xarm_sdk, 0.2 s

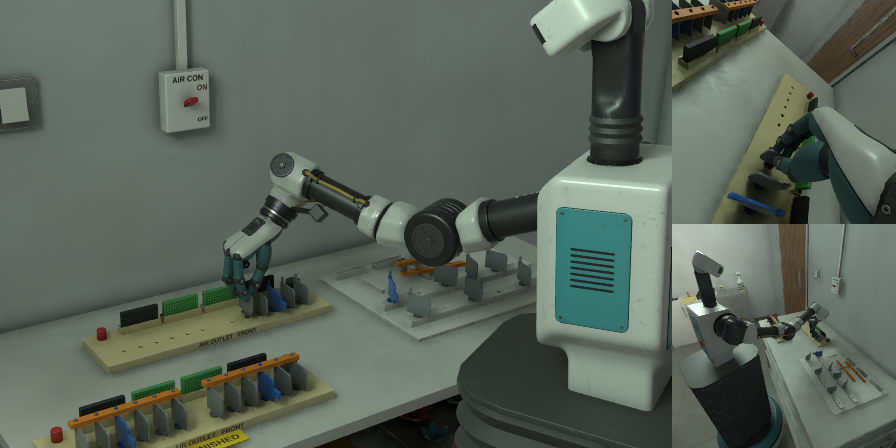R 684 -124 68, 3 6 -100, 43 90 7, 0, tips 15 41 124, 24 54 125, 6 54 125, -10 43 56, -22 42 51. Base. Camera -276 1214 822, 47 -81 -35, -86 -51 2
arm.set_servo_cartesian([684.0, -123.9, 68.1, 175.9, -0.1, 154.2])
arm.set_gripper_position(0)
arm.move_thumb(14.9, 40.9, 124.0)
arm.move_index(23.5, 53.8, 125.4)
arm.move_middle(6.4, 54.4, 124.7)
arm.move_ring(-10.0, 42.5, 55.8)
arm.move_little(-21.7, 41.7, 50.7)
base.move(0.0, 0.0, 0.0)

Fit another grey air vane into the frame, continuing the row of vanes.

arm.set_servo_cartesian([683.5, -124.1, 58.2, 175.9, 0.1, 154.2])
arm.move_thumb(16.9, 55.7, 118.1)
arm.move_index(21.8, 46.8, 123.1)
arm.move_middle(5.8, 47.6, 121.2)
arm.move_ring(-10.5, 42.1, 56.4)
arm.move_little(-21.3, 41.7, 50.6)
base.move(0.0, -0.1, 0.0)
